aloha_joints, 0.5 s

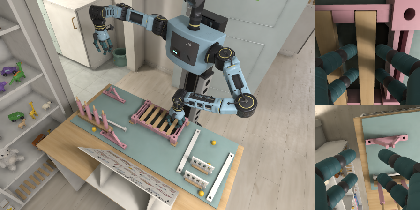R joints 103 74 -81 107 100 -109 -64, 423 -354 318, 1 0 -100, -15 99 0, 27, tips 19 -22 131, 19 21 131, -19 21 131, -19 -22 131. L joints 66 60 -93 129 65 -79 -5, 342 187 54, 1 0 -100, -24 97 0, 21, tips 19 17 130, 19 -20 131, -19 -20 131, -19 18 131. Torso joints 699. Base. Camera 927 570 961, -50 -45 -74, -71 70 5
[1.157, 1.050, -1.619, 2.245, 1.139, -1.385, -0.085, 0.19, 0.019, 0.017, 0.130, 0.019, -0.020, 0.131, -0.019, -0.020, 0.131, -0.019, 0.018, 0.131, 1.794, 1.296, -1.412, 1.862, 1.740, -1.901, -1.123, 0.24, 0.019, -0.022, 0.131, 0.019, 0.021, 0.131, -0.019, 0.021, 0.131, -0.019, -0.022, 0.131, 0.699, 0.000, 0.000, 0.000]

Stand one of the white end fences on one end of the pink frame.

[1.208, 1.109, -1.557, 2.267, 1.235, -1.436, -0.065, 0.24, 0.019, 0.021, 0.131, 0.019, -0.022, 0.131, -0.019, -0.022, 0.131, -0.019, 0.021, 0.130, 1.794, 1.296, -1.412, 1.862, 1.740, -1.901, -1.122, 0.24, 0.019, -0.021, 0.130, 0.019, 0.021, 0.131, -0.019, 0.021, 0.131, -0.019, -0.022, 0.130, 0.699, 0.000, 0.000, 0.000]
